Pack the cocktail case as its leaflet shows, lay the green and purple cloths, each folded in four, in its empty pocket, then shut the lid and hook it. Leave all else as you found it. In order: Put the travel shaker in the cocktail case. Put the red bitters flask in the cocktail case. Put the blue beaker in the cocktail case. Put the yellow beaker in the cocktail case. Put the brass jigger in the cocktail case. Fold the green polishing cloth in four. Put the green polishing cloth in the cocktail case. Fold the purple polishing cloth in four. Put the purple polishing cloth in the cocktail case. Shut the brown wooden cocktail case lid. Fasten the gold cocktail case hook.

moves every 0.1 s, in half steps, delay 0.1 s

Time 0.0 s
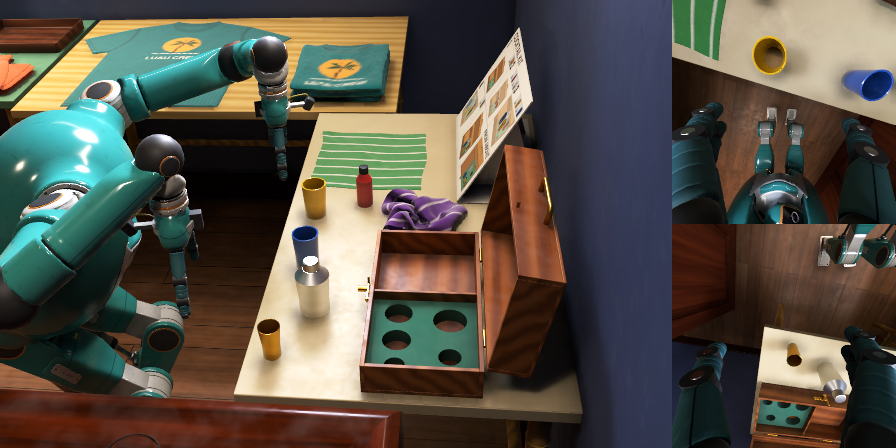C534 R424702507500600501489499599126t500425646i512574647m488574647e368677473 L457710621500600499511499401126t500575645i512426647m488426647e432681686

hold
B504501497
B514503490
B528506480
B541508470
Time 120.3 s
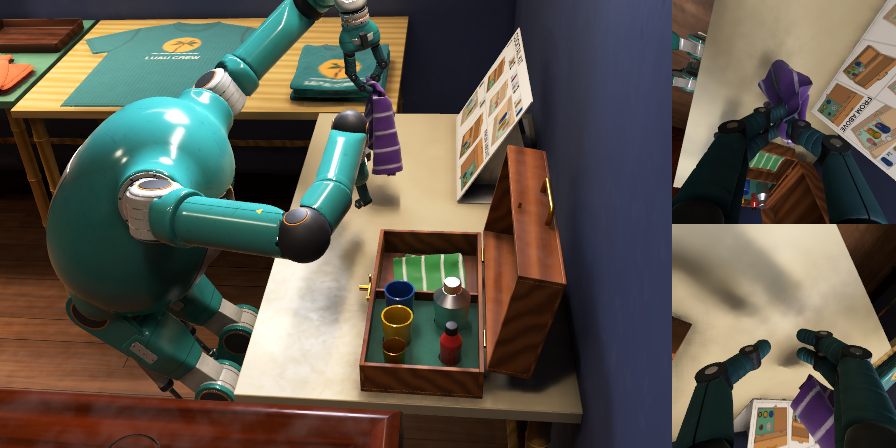C534 R495732612498592539443467575028t500477646i512522646m488522646e474689518 L508687652515599499594486532000t500505646i512496646m488493647e476659717

R500496497492494497500 L506566526499480519500e497524522
R500498500 L507570549497486518500e484528537
L507570563495492514500
L506570572493496507500
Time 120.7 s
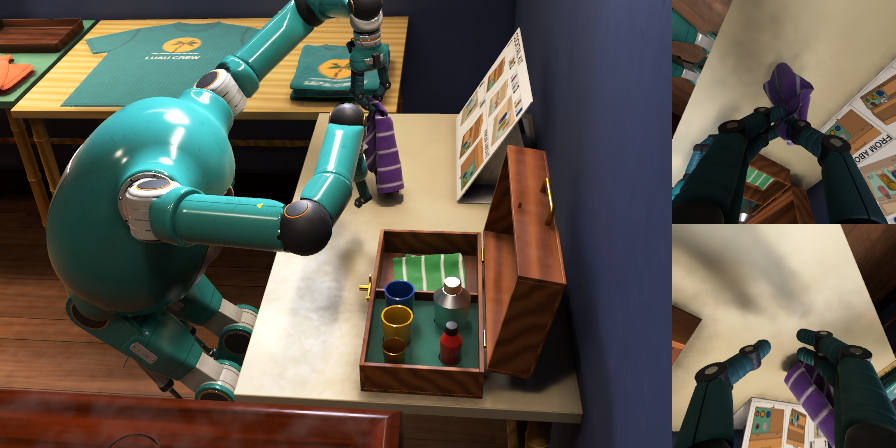C534 R495732611499594534439472575028t500477646i512522646m488522646e475687520 L509699657503600499590498544000t500505646i512496646m488493647e476664722

L506566575491500503500
L508564576491500503500
L508566576492500501500
L507566578490500500500
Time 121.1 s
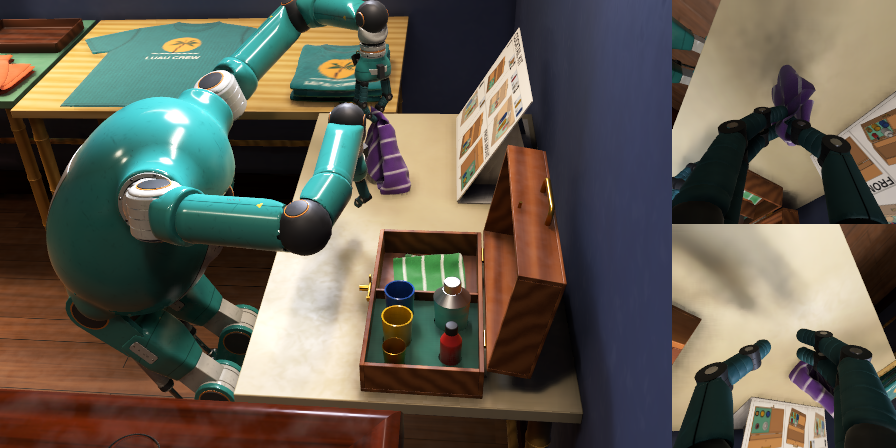C534 R495731611499594534440472575028t500477646i512522646m488522646e475687520 L511716674498600492589505546000t500505646i512496646m488493647e467672734

L507566578490500500500
L507566578490500500500
L507566578490500500500
L507564578490500500500
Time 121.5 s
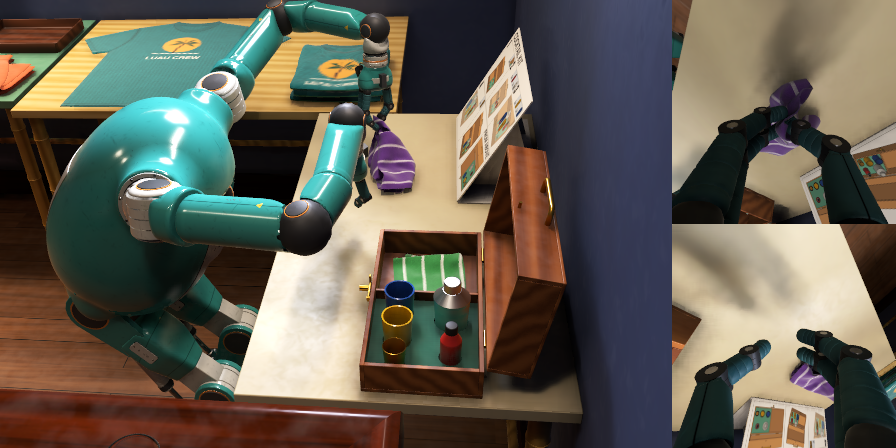C534 R495731611499594534440472575028t500477646i512522646m488522646e475687520 L513730691498599484589509545000t500505646i512496646m488493647e455677743

L507558573492500501500
L505552569493500500500
L504544561493500500500
L504534554493500500500
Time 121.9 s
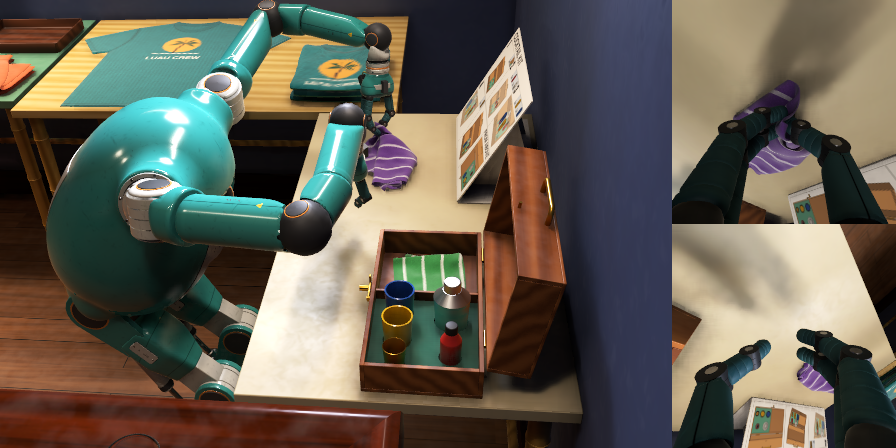C534 R495731611499594534440472575028t500477646i512522646m488522646e475687520 L515742706497597478589513544000t500505646i512496646m488493647e448679747

L503524541
L502516526497500500500
L501508513
Lm500522489
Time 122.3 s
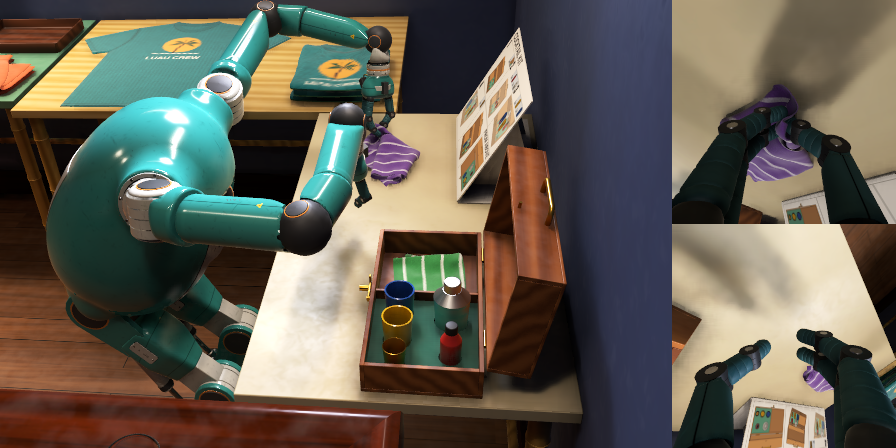C534 R495731611499594534440472575028t500477646i512522646m488522646e475687520 L515747714496597474589515544000t500505646i512496646m488493647e446679747

hold
hold
R501502506500494497500t500502499i500499500m500499500
R505502511499488494500t500509497i500493498m500494498
R507502517500482490500t500503500i500498500m500499500
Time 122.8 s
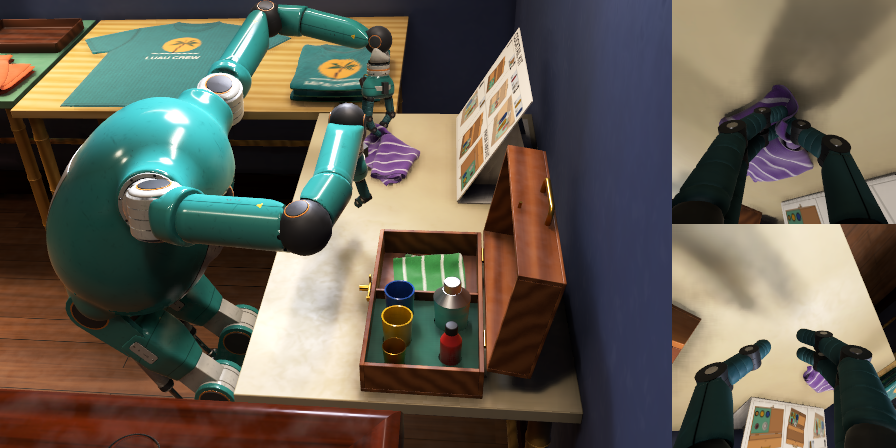C534 R495732612499594534438473574028t500477645i512522646m488522646e475687520 L515747714496597474589515544000t500505646i512496646m488493647e446679747

R510502524501474488500t500509497i500493498m500493498
R512502528500468486500t500499501i500500501m500499501
R514502529499468484500t500503500i500497500m500498500
R513504531499468484500t500496502i500502501m500503501
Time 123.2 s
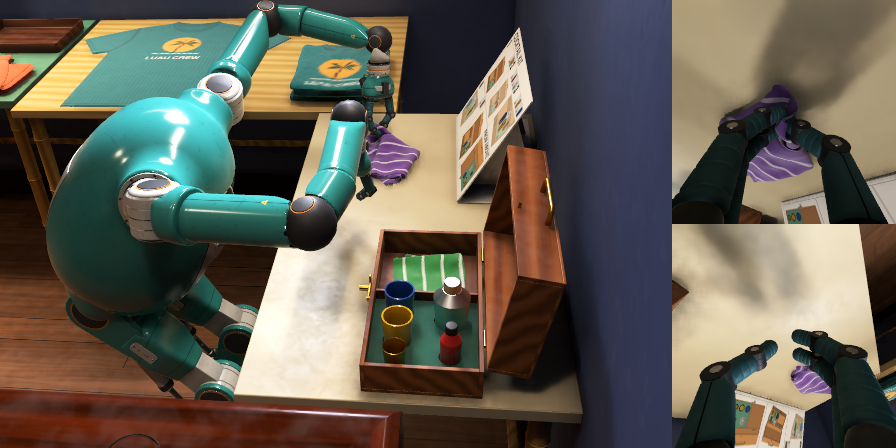C534 R497732616501594534424478561015t500485643i512516645m488516645e477688525 L515747714496597474589515544000t500505646i512496646m488493647e446679747

R513504531501468484500m500501501
R512504528501466484500
R512502528499466484500
R513502531499468484500
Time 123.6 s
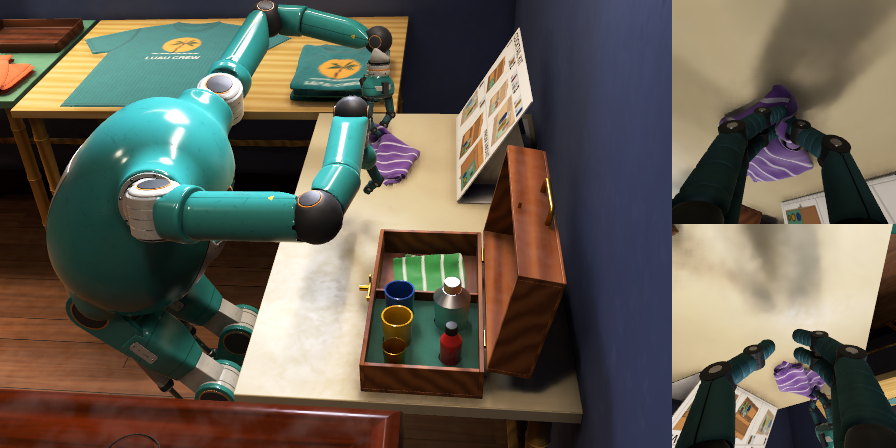C534 R500733623503594534409488541020t500481645i512518646m488518647e480689531 L515747714496597474589515544000t500505646i512496646m488493647e446679747

R513504531500468483500
R513504531501468484500
R514502529500468486500
R514502529499468484500
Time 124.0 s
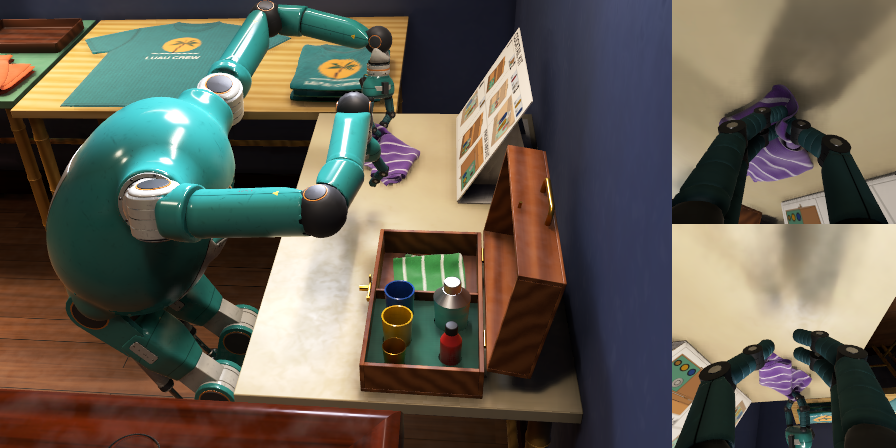C534 R503734629506593535401500517020t500481645i512518646m488518647e482690537 L515747714496597474589515544000t500505646i512496646m488493647e446679747

R513504531500468483500
R511504530500468483500
R512506528500468483500
R514506529500468483500
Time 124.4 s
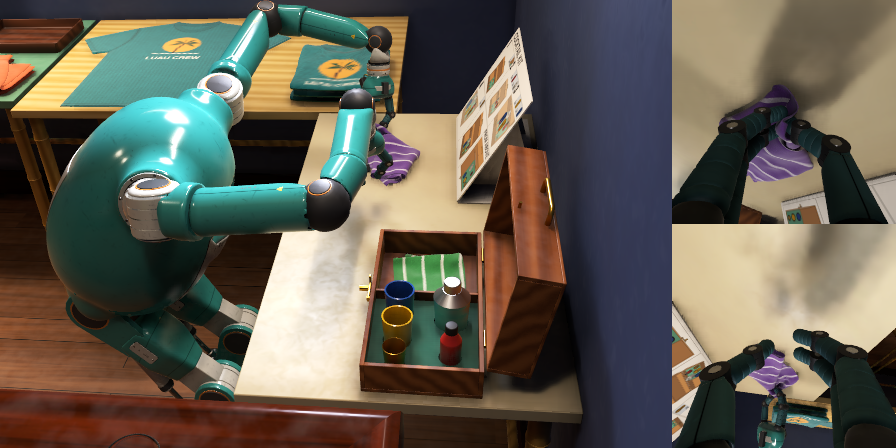C534 R505734635508593536401510496020t500481645i512518646m488518647e483691542 L515747714496597474589515544000t500505646i512496646m488493647e446679747

R513506531499468480500
R513506531500470478500
R514506529499470480500
R512508528499470480500
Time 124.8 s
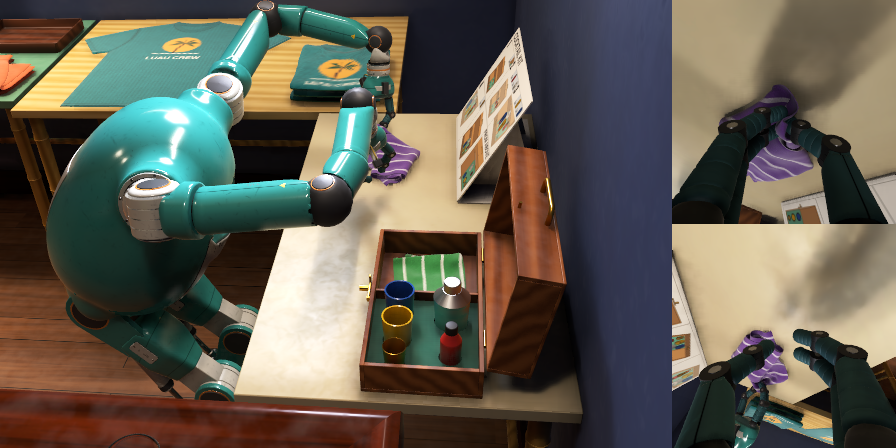C534 R509736642513591538408525470020t500481645i512518646m488518647e484692547 L515747714496597474589515544000t500505646i512496646m488493647e446679747

R511508530499470480500
R513508531499470480500
R513506531500470478500
R514506529500470478500
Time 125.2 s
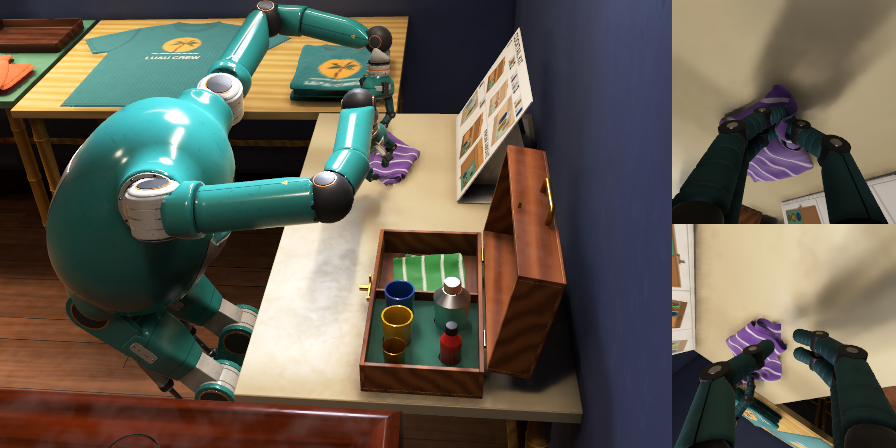C534 R511737649517590541422538450020t500481645i512518646m488518647e484693552 L515747714496597474589515544000t500505646i512496646m488493647e446679747

R512508528499470480500
R512508528499470480500
R513506531499470480500
R511506530501470481500
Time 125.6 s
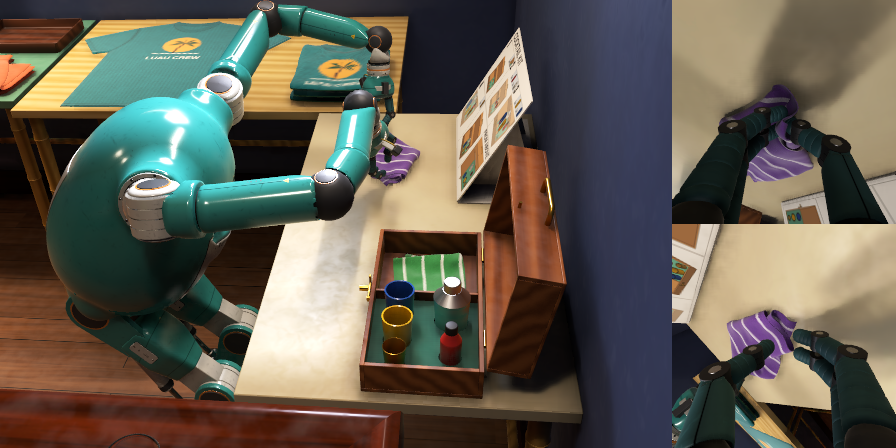C534 R514739655521587545442548434020t500481645i512518646m488518647e485694556 L515747714496597474589515544000t500505646i512496646m488493647e446679747

R512506525500474483500
R509506518499480487500
R506504512500486490500
R503502507
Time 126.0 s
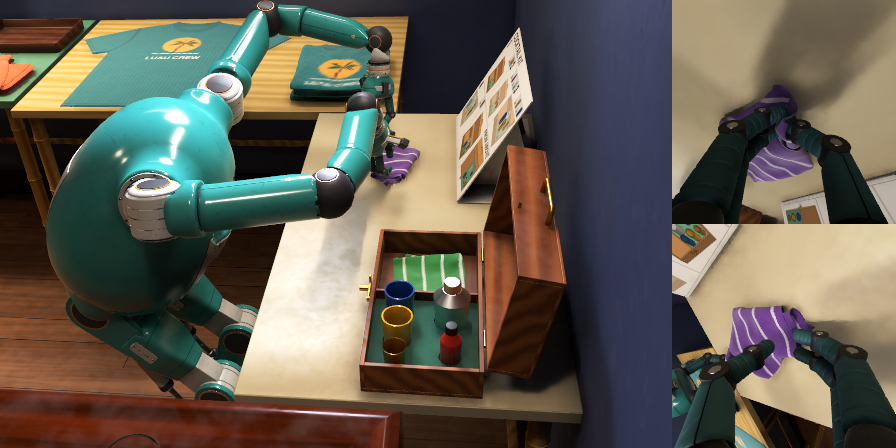C534 R517740660522585549462553425020t500481645i512518646m488518647e485696560 L515747714496597474589515544000t500505646i512496646m488493647e446679747

hold
hold
hold
R502508501
R500516503
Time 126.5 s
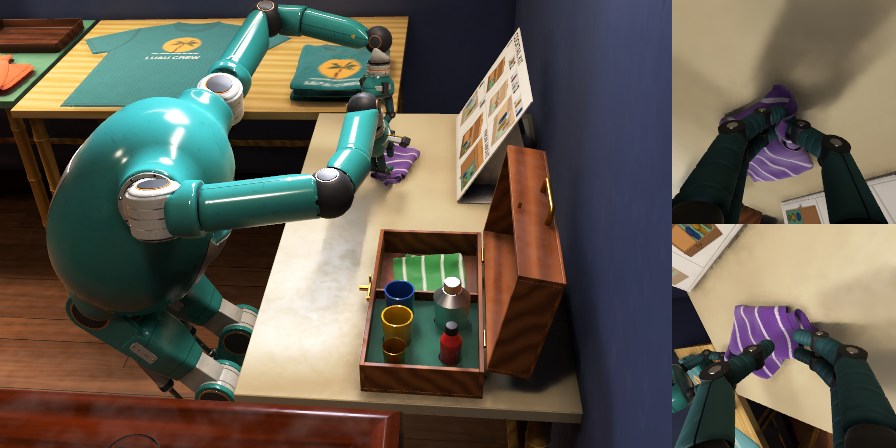C534 R517740661523584549465554424020t500481645i512518646m488518647e485696560 L515747714496597474589515544000t500505646i512496646m488493647e446679747

R501526506
R503530509
R505530511
R503526509
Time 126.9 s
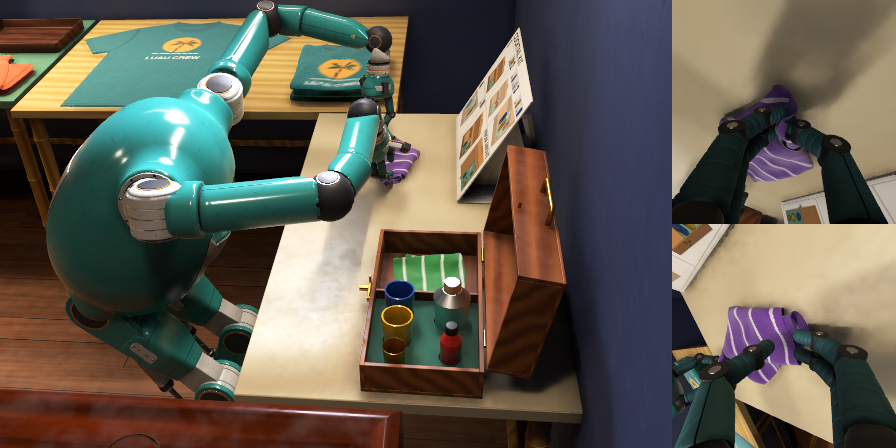C534 R518745663523584549465554424020t500481645i512518646m488518647e485699561 L515747714496597474589515544000t500505646i512496646m488493647e446679747

R503520507
R502512504
hold
R502502501
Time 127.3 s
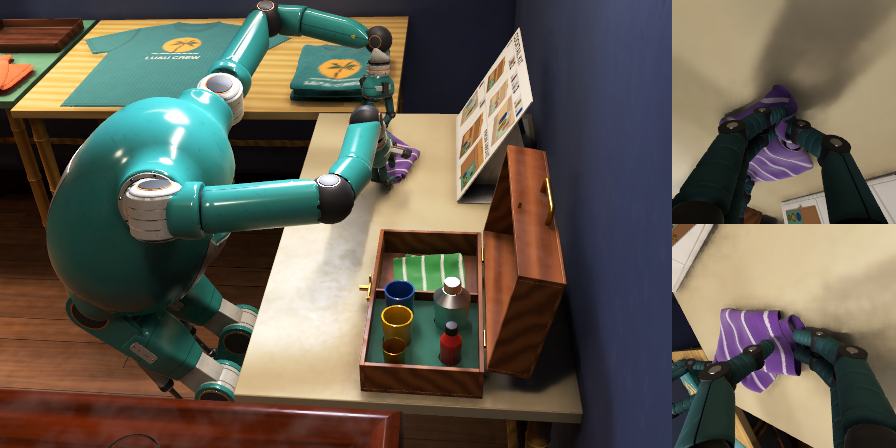C534 R518749664523584549465554424020t500481645i512518646m488518647e485701563 L515747714496597474589515544000t500505646i512496646m488493647e446679747

hold
R500500500
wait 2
R500502500
R500504500
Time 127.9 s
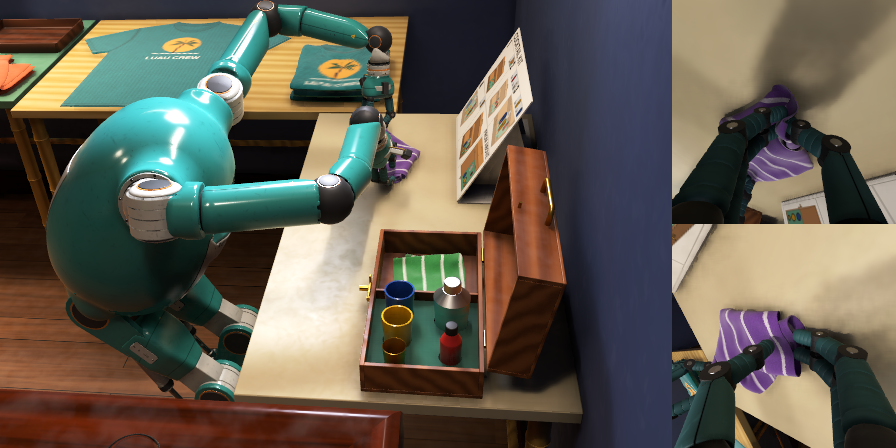C534 R518750664523584549465554424020t500481645i512518646m488518647e485701563 L515747714496597474589515544000t500505646i512496646m488493647e446679747

R500506500
R500506500
hold
hold
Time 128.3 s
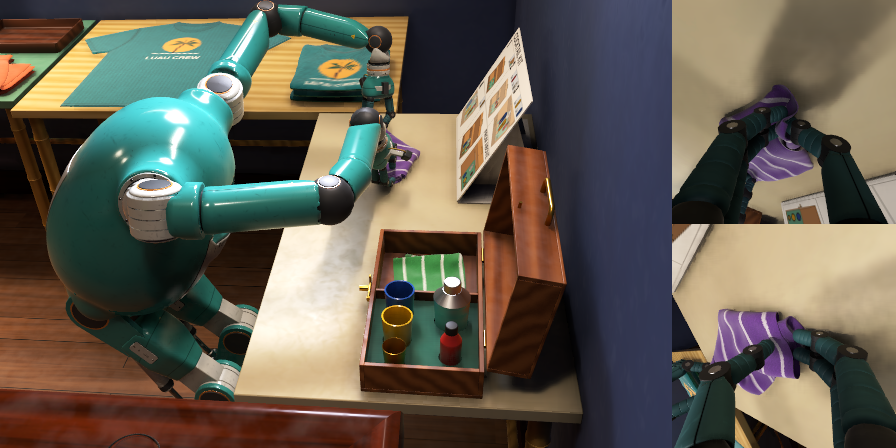C534 R518750664523584549465554424020t500481645i512518646m488517647e485702563 L515747714496597474589515544000t500505646i512496646m488493647e446679747

Rm500501500
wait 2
R500504500m500502500 L499500504
Ri500501501 L501498508
R500504500m500502501 L502498511
R500506500 L502498511
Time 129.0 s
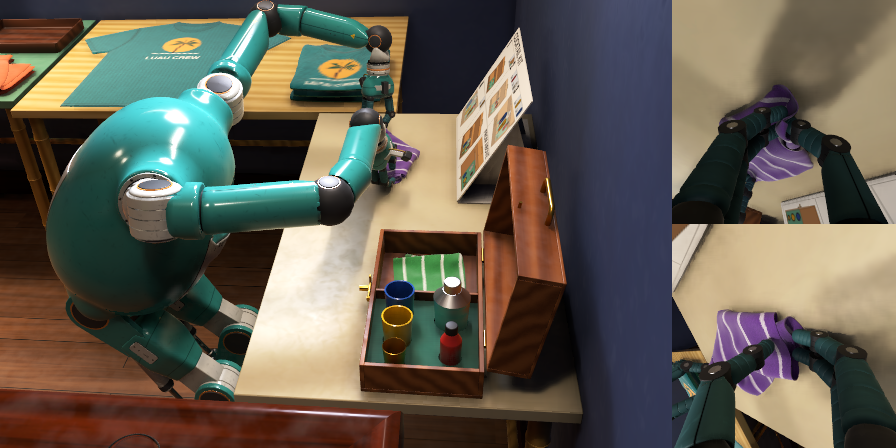C534 R518751664523584549465554424019t500481645i512517646m488517646e485702563 L515747714496597474589515544000t500505646i512496646m488493647e446679748

Ri500502501m500503501 L499498512
Ri500503501 L499498512
L501498513
Ri500504501 L502498511
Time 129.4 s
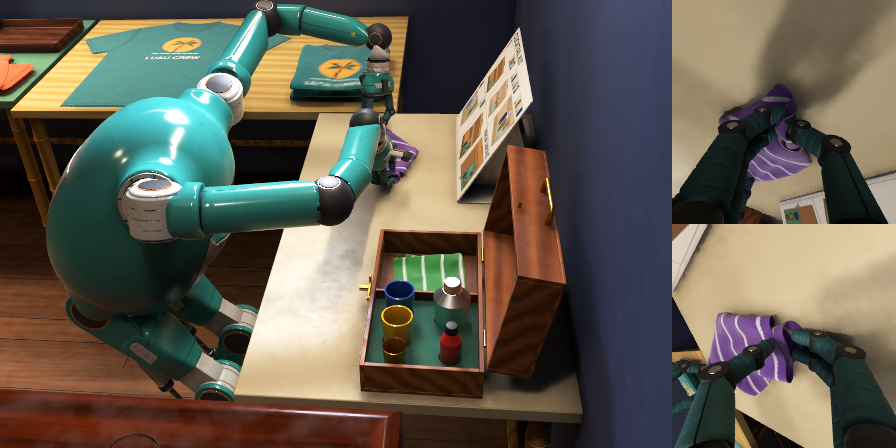C534 R518751664523584549465554424019t500481645i512516646m488517646e485702563 L515746717496597474589515544000t500505646i512496646m488493647e445679748

R502506501m500504502 L502498511
Ri500505502 L501498513
Rm500505502 L501498513
L502498511
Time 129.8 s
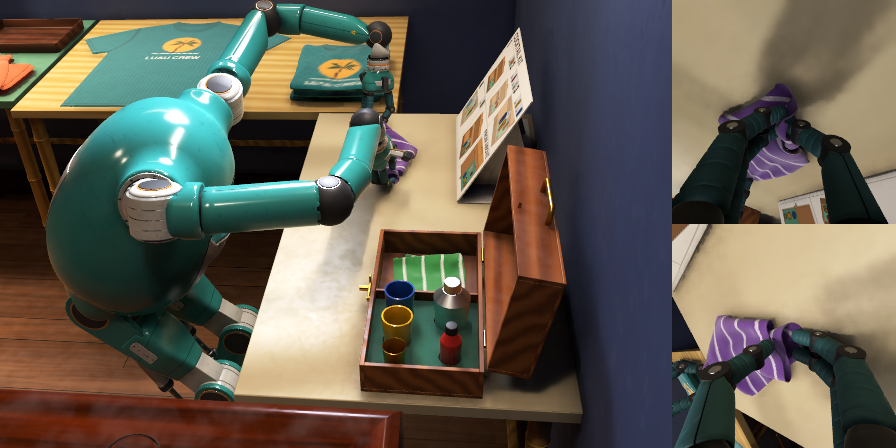C534 R518751664523584549465554424019t500481645i512517646m488517646e485702563 L516746719497597474589515544000t500505646i512496646m488493647e445679748

R500508500 L502500511
Ri500505501 L501500508
R500506500m500505502
Ri500506501
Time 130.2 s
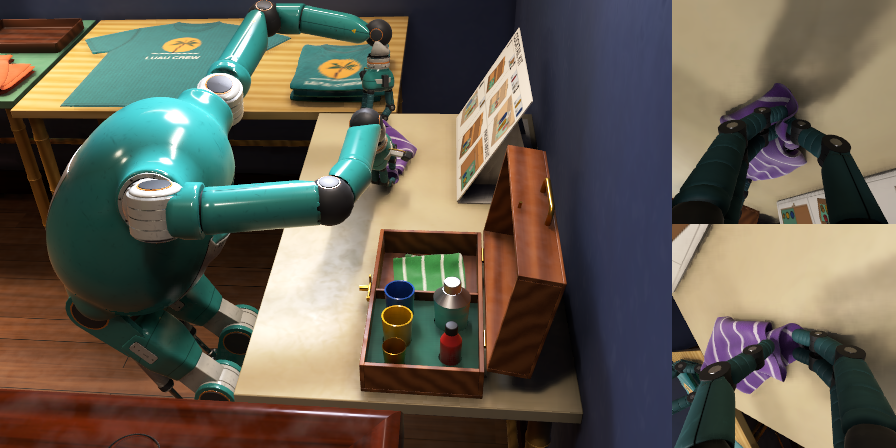C534 R518751664523584549465555424019t500481645i512517647m488517646e485702563 L516745721497597474589515544000t500505646i512496646m488493647e445679748

Rm500506502
Rt500502500i500501501m500501501
R500508500501500498500t500505500i500497500m500496500
R500506497504500498500i500496500m500495500
R499502494507500497500t500505500i500496500m500495500
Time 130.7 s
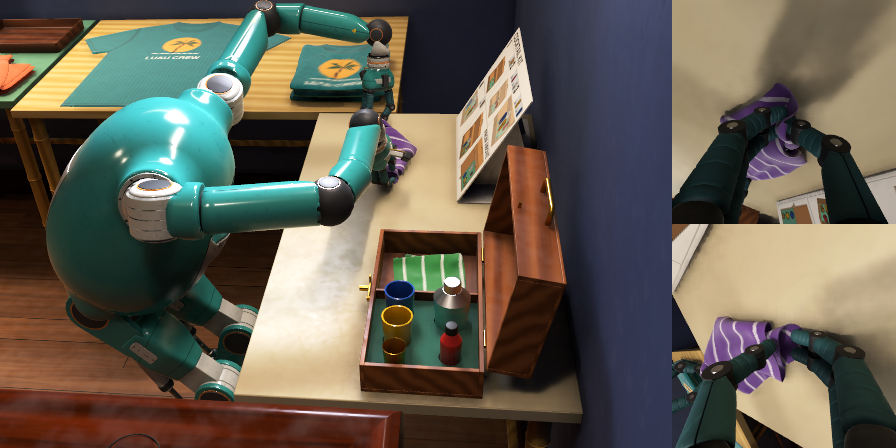C534 R518751664523584550465555424016t500483645i512516646m488515646e485702563 L516745721496597474589515544000t500505646i512496646m488493647e445679748

R499498492509500497500t500505500i500497501m500496500
R496496492513500495500t500505500i500497501m500495500
R496494492515500493500t500505500i500496500m500495500
R497496491513500495500t500505500i500495500m500495500
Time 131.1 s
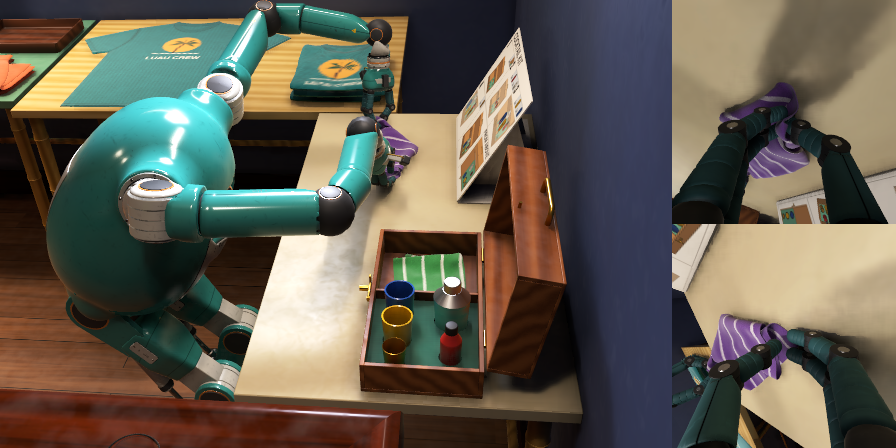C534 R518750663526578556467562429003t500490645i512511647m488509647e485704558 L516745722497597474589515544000t500505646i512496646m488493647e445679748

R499496492512500494500t500505500i500495500m500495500
R498500496509500497500t500502499i500498499m500499499
R500504500507500497500t500511495i500491496m500491496
R500508503t500519489i500485492m500484492
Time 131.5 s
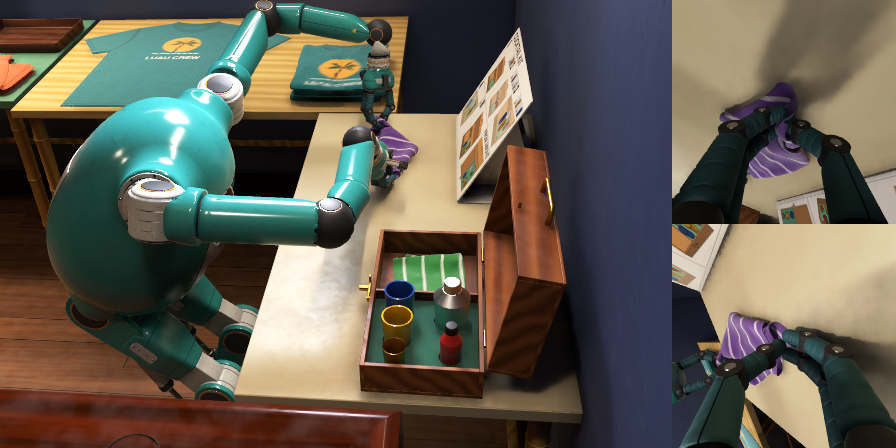C534 R517750661529573562469569434000t500494645i512506646m488505646e484708552 L516745721497597474589515544000t500505646i512496646m488493647e445679748

R501512506497500500500t500522487i500483491m500482491
R501510506489500505500t500514492i500489495m500488494
R503508507483500507500t500506496i500495498m500494497
R503504507475500512500t500499500i500501501m500499500
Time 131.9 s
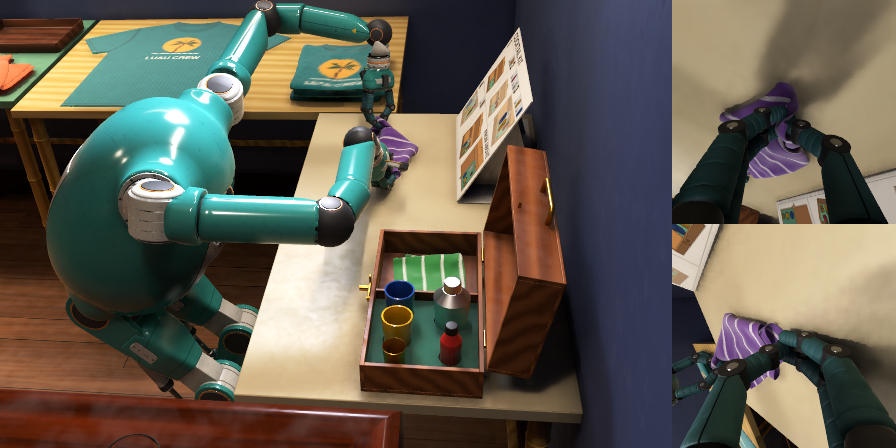C534 R517752662527576559468565431000t500498643i512503645m488502645e484708554 L516745721496597474589515544000t500505646i512496646m488493647e445679748

R503502507470500515500
R501500506467500516500t500511494i500493496m500492496
R501500506465500515500t500520488i500485492m500484491
R501500506465500515500t500521488i500484492m500483491
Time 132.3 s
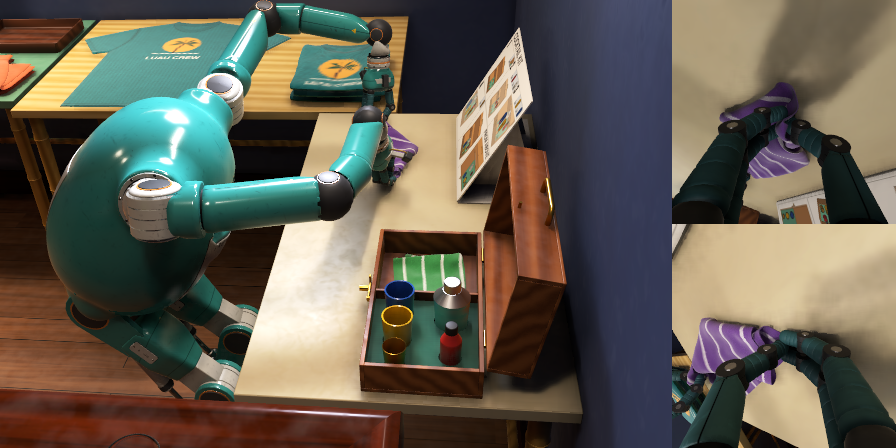C534 R518753663518589541462545419000t500497643i512503645m488502645e484701566 L516745721496597474589515544000t500505646i512496646m488493647e445679748

R501502506468500514500t500519488i500485492
R501502506476500510500
R500502503483500507500t500518489
R500502503489500505500t500512492i500491495m500491494
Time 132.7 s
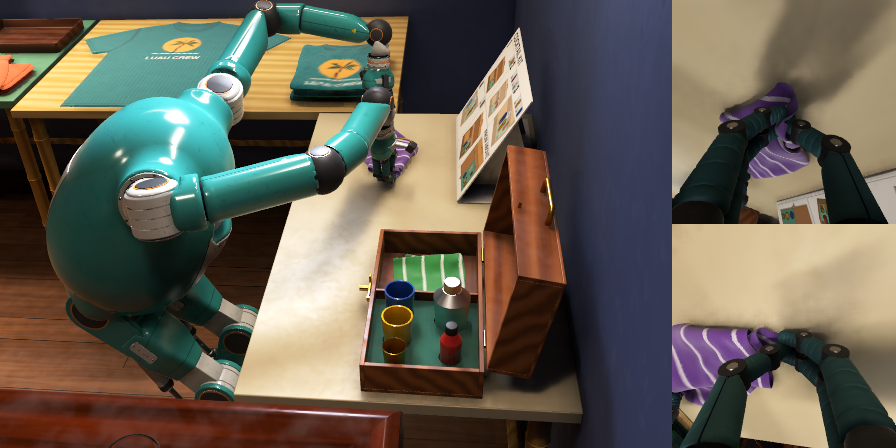C534 R518753664510597523460525412000t500499643i512502644m488501645e481696582 L516745722496597474589515544000t500505646i512496646m488493647e445679748

R500502503493500503500t500496499i500505499m500505499
R502502504494500501500t500482503i500515502m500518502
R504502505493500503500t500481503i500517502m500519502 L500500497
R503502507493500503500t500484503i500520503m500520503
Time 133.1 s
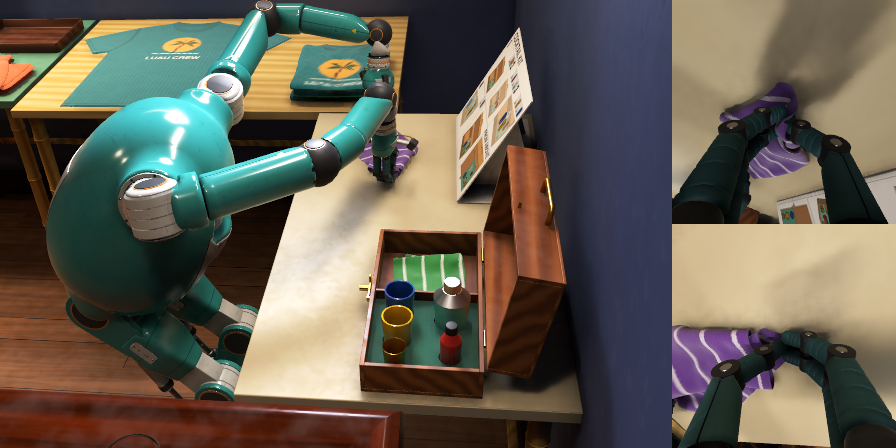C534 R518753664507598517459518411001t500490644i512508644m488508644e479696588 L516745721496597474589515544000t500505646i512496646m488493647e445679748

R503504507491500503500t500492501i500518503m500517503 L500500497
R504506508491500503500i500516503m500515503 L500500497
R504508508491500503500m500513503 L500500497
R504508508492500504500i500510503 L501500496
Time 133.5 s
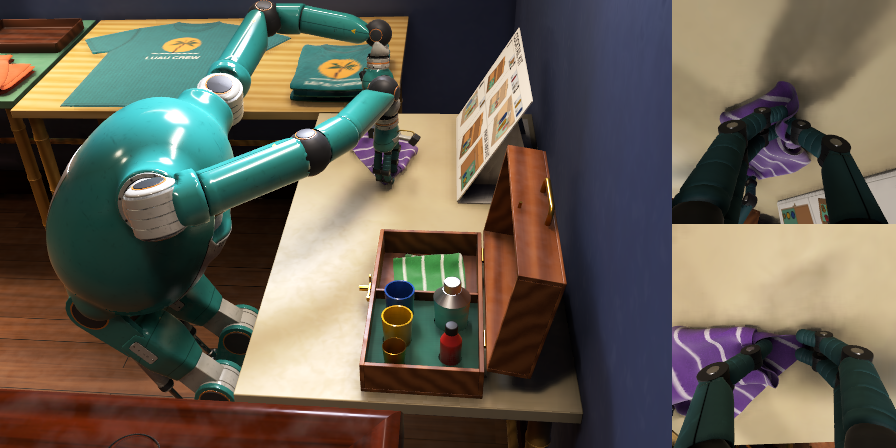C534 R519752666505599510459511410026t500478646i512522645m488521645e475695597 L516745721496597474589515544000t500505646i512496646m488493647e445679748

R503510507492500504500t500502499i500504501m500505501 L502500494
R500510503493500503500t500506498i500497500m500498500 L501500488
R497510500t500509497i500494499m500494499 L500500486
Rt500509497i500493499m500493499 L501500481
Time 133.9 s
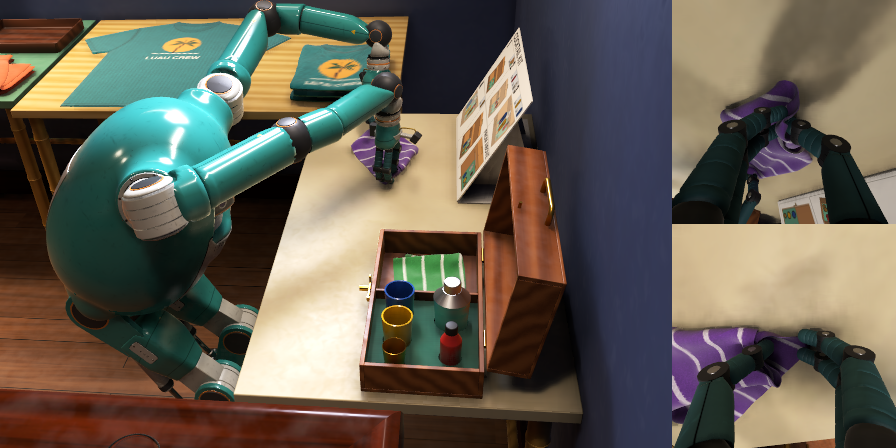C534 R519752666502600505458505409023t500482644i512522646m488521645e465695611 L516745719497597474589515544000t500505646i512496646m488493647e445679748

R499508502500500500500 L500500478
R502508501t500501500i500497500m500499500e491506506 L500502483
R502508501t500498502i500500501m500501501 L500502490
Rt500496502i500501501m500502502 L501500496
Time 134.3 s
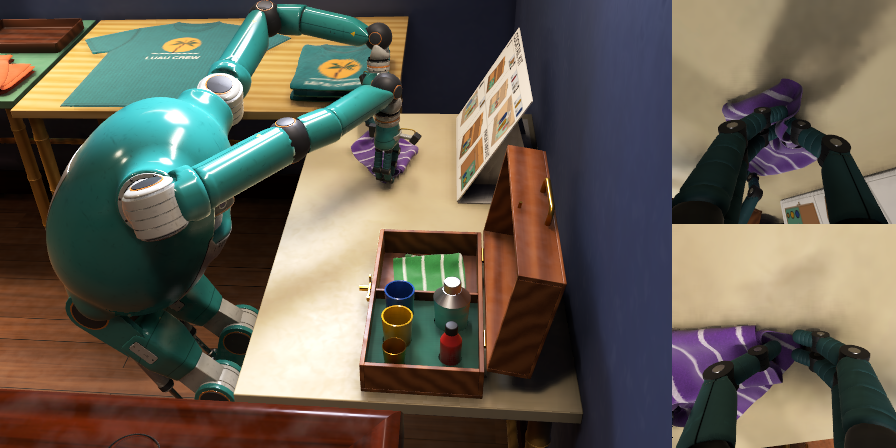C534 R519753666502600504458504409011t500488642i512517644m488516644e464695612 L516745715497597474589515544000t500505646i512496646m488493647e445679748

Rt500497502i500502502m500503502 L501500498
hold
Rt500498501
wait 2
R500508503
Rt500498501
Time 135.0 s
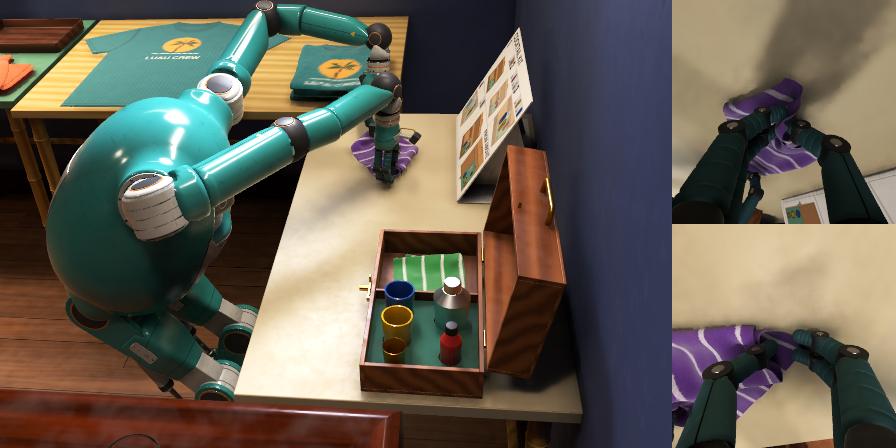C534 R519752666502600504458504409015t500485645i512517645m488516645e464695612 L515745715497597474589515544000t500505646i512496646m488493647e445679748

Rt500503501i500498501m500499502
R502506501
Rt500504500i500497501m500498501
Rt500505500i500496501m500497501
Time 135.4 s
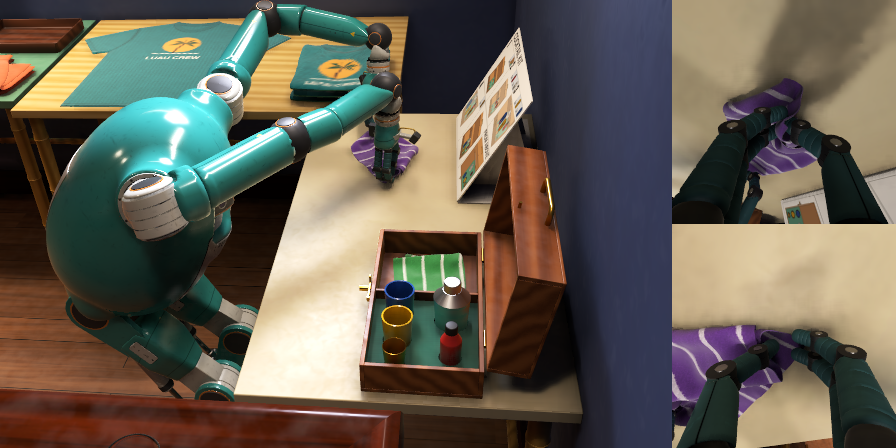C534 R519752666502600504459504409012t500487646i512516646m488515646e464695611 L515745715497597474589515544000t500505646i512496646m488493647e445679748

R500508503t500505500m500497501
Rt500505500i500496500m500497501
Rt500505500i500495500m500496500
Rt500505500i500495500m500496500
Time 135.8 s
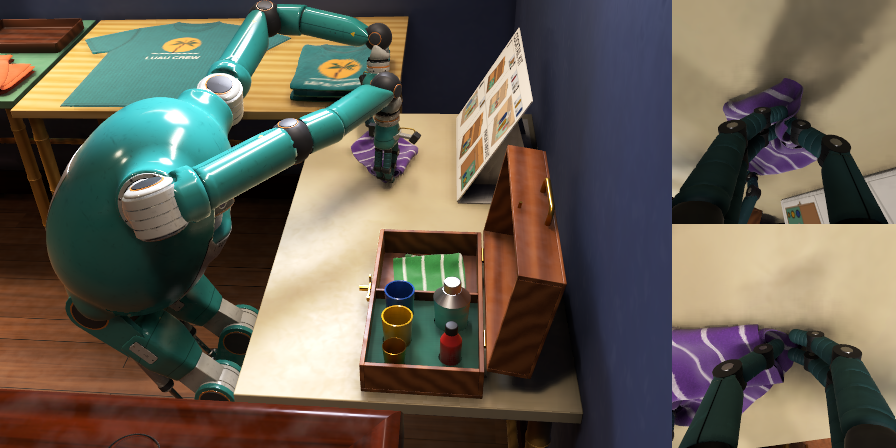C534 R519752666502600504458504409002t500492645i512513646m488511646e465695610 L515745715497597474589515544000t500505646i512496646m488493647e445679748

R500506503t500505500i500496500m500496500
Rt500505500i500495500
Rt500499500i500495500m500496500
R502508501i500495500m500495500
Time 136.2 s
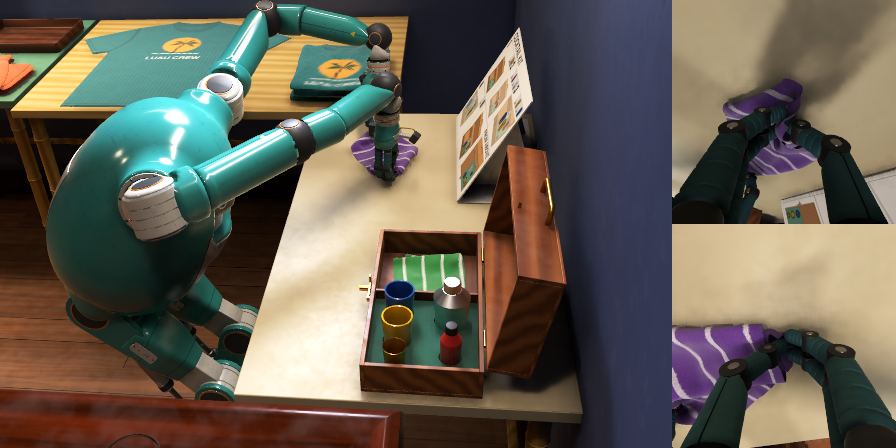C534 R519752666502600504459505409000t500496646i512509647m488509647e466695609 L515745715497597474589515544000t500505646i512496646m488493647e445679748

Ri500494500m500495500
Ri500494500m500500499
Rt500509496i500494497m500495497
R502506504t500518491i500488493m500487494
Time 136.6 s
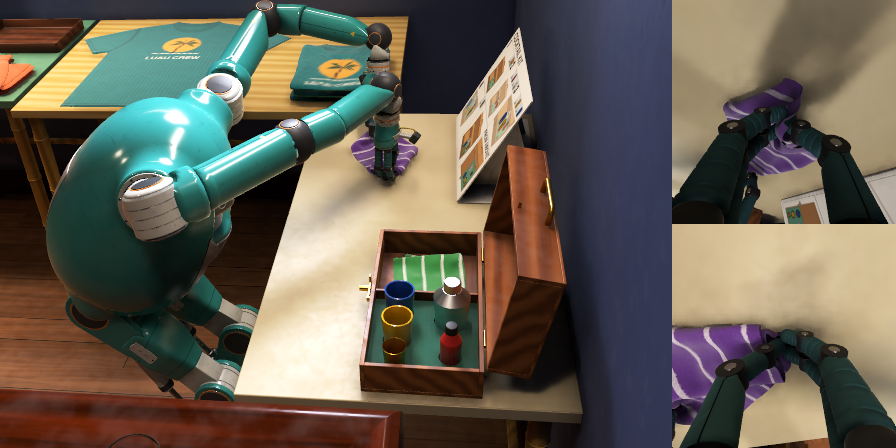C534 R519752666502600504458505409000t500493646i512504648m488506646e466695609 L515745715497597474589515544000t500505646i512496646m488493647e445679748

R500506503500500500500t500525485i500482489m500481491
Rt500523485
Rt500518488
R502504501
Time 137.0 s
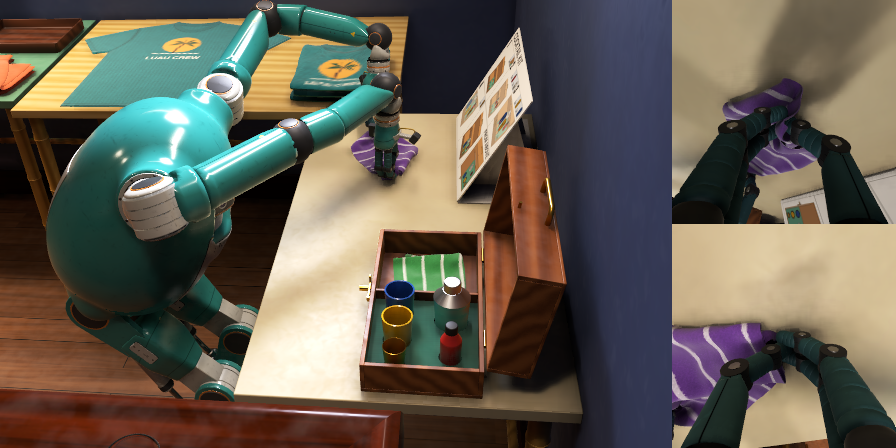C534 R519752666502600504458504409000t500501643i512500644m488501644e466695610 L515745715496597474589515544000t500505646i512496646m488493647e445679748

R502506501
hold
hold
R500500500
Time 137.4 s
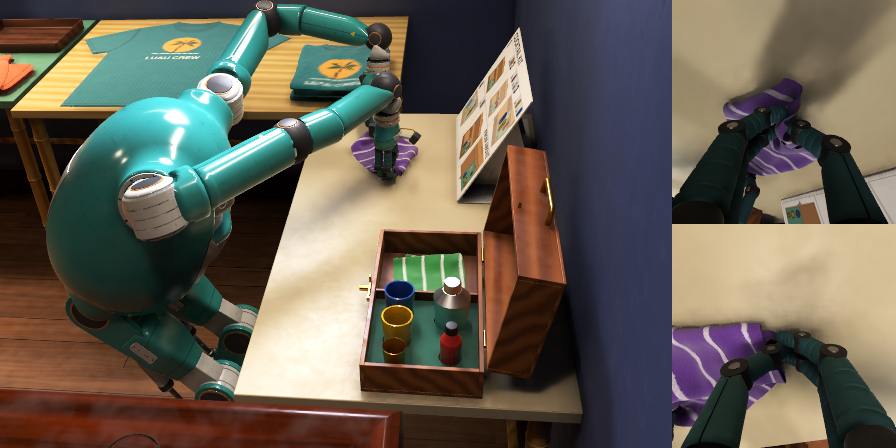C534 R519753666502600504458505409000t500501643i512500644m488501644e465695610 L515745715497597474589515544000t500505646i512496646m488493647e445679748

hold
hold
hold
hold
R503502500
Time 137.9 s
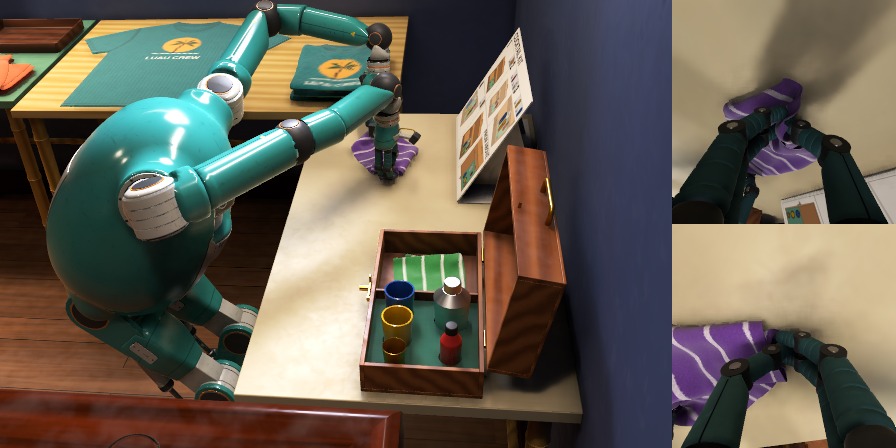C534 R519753666502600504459505409000t500502642i512500644m488499644e466695609 L516745715496597474589515544000t500505646i512496646m488493647e445679748

R503504500t500510493i500492496m500494496
R500504500503502500500t500495499i500505500m500506500
R500504500504502498500t500483503i500515503m500515503
R501504496504500498500t500483504i500516503m500516503
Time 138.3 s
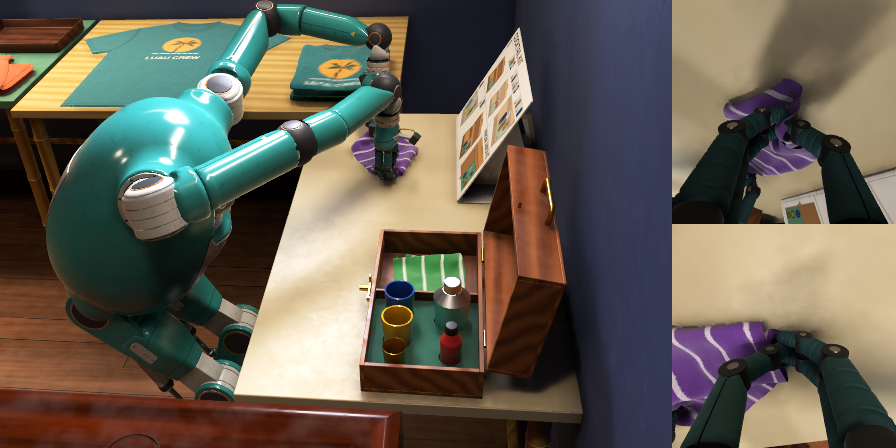C534 R519753666502600506458506410000t500499641i512501644m488501643e467695608 L515745715497597474589515544000t500505646i512496646m488493647e445679748

R501502496504500498500i500518504
R500504497t500492502i500516503m500512503
R498506496503500500500i500514503m500510503
R499506494508500496500i500513503m500509503
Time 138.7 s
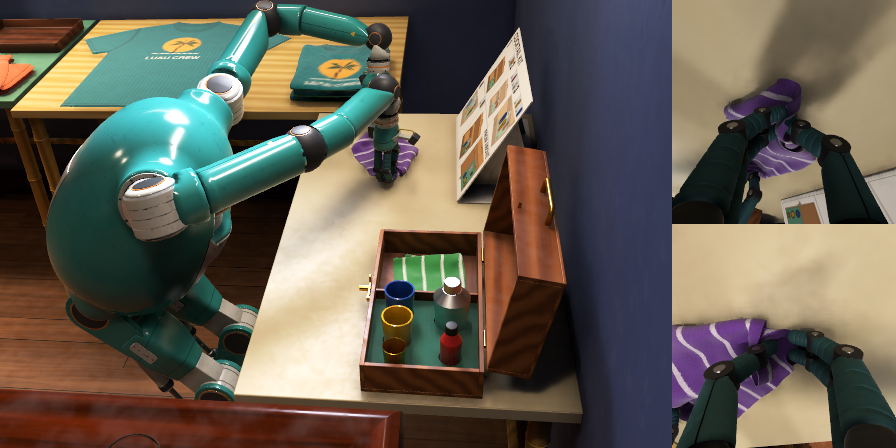C534 R519752666504600508458509410012t500484646i512514645m488513645e472695601 L515745715497597474589515544000t500505646i512496646m488493647e445679748

R500506493513500495500i500511503m500508503
R500504490521500490500m500508503
R499504487528500488500i500509503
R499504484531500487500m500507502
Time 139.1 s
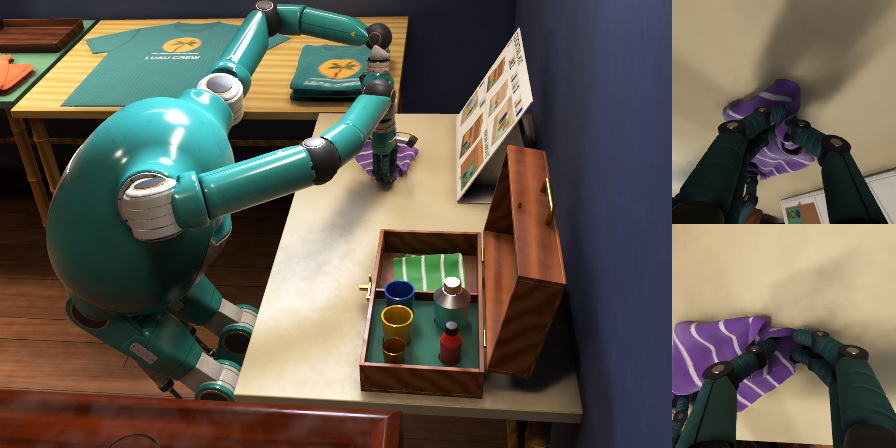C534 R518752665509598517459519411017t500483646i512518646m488516646e479695589 L515745715497597474589515544000t500505646i512496646m488493647e445679748

R498502486532500486500i500507503
R498500489534500487500i500506503
R498496489534500487500
R498492489535500485500i500504502
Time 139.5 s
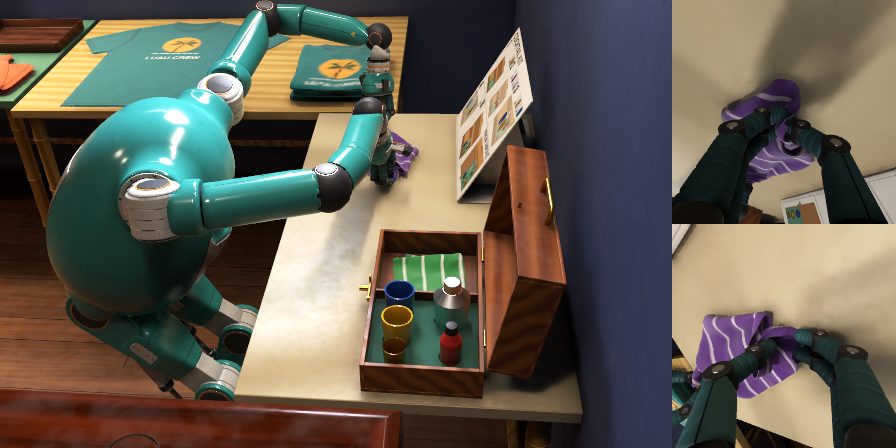C534 R518750664519590539462544418019t500483646i512519647m488519647e484699569 L515745715497597474589515544000t500505646i512496646m488493647e445679748

R499488492532500486500m500502501
R499490494525500488500i500501501m500499500
R500492497517500493500i500497499m500496499
R498496499i500494498m500495499
